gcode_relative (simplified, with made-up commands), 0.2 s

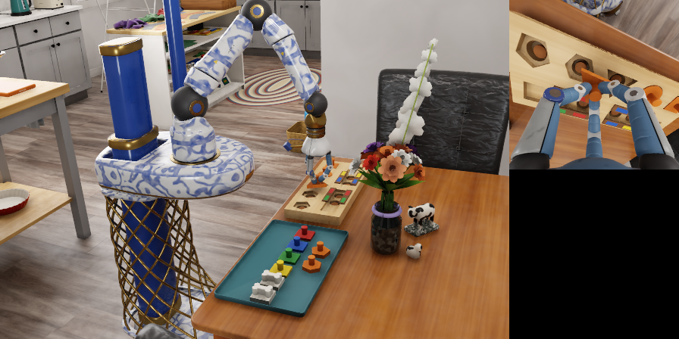R 402 172 813, -1 0 -100, 14 99 0, 11, tips 0 -13 146, 13 8 146, -11 7 146. Base. Camera 943 -1432 1604, -39 83 -41, 91 40 -6

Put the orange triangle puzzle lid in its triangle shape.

G91 G1 X-7.0 Y31.0 Z-6.1 A-0.4 B-0.1 C3.3 S0.0
M100 (thumb) 0.0 -1.0 1.0
M100 (middle) -1.3 0.4 0.5
